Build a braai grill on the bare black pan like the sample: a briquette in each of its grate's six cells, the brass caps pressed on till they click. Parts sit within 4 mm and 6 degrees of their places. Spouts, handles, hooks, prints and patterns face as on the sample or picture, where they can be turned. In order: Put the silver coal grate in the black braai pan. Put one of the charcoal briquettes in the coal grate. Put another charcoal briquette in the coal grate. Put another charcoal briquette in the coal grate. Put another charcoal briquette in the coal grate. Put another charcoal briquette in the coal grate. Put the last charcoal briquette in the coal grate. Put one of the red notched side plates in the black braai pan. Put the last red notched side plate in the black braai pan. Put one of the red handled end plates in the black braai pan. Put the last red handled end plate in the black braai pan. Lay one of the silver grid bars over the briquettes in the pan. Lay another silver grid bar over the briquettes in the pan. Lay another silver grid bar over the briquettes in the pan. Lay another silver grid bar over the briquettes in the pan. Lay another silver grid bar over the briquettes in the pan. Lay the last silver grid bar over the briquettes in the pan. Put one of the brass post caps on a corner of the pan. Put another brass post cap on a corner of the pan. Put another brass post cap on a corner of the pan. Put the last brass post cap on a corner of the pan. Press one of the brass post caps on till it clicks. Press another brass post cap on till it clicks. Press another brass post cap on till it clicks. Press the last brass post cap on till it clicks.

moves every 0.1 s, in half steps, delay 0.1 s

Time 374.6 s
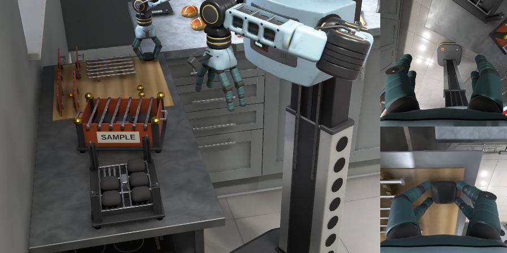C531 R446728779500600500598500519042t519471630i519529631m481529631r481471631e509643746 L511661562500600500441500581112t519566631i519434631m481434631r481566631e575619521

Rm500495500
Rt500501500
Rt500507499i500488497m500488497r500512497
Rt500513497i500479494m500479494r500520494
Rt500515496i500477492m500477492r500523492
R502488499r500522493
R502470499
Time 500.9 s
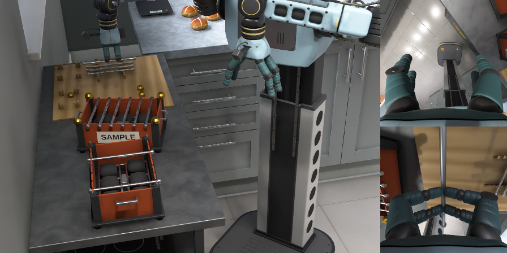C531 R425696689501600496481504598000t519493607i519507607m481507607r481493607e471623746 L532661574500600500417500556112t519566631i519434631m481434631r481566631e606619558

R527468360503500501500e408544439
R527474360503500501500e404556426
R526480358
R526486358503500501500
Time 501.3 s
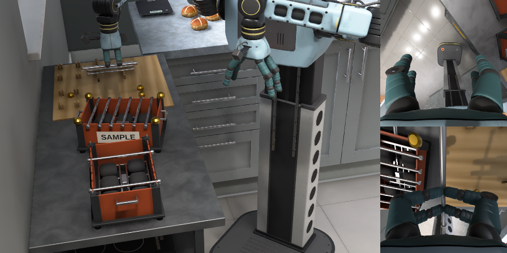C531 R428692669501600499482501598000t519493607i519507607m481507607r481493607e460629739 L532661574500600500417500556112t519566631i519434631m481434631r481566631e606620558

R528494358
R530500357503500501500
R530504357
R530510357503500501500e458564353
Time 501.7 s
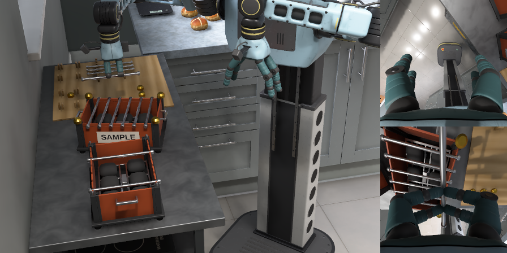C531 R432691645501600501482499598000t519493607i519507607m481507607r481493607e445642720 L532661574500600500417500556112t519566631i519434631m481434631r481566631e606620558

R529516359504500503500e474552349
R529522359
R528528362502500504500
R528534362502500504500
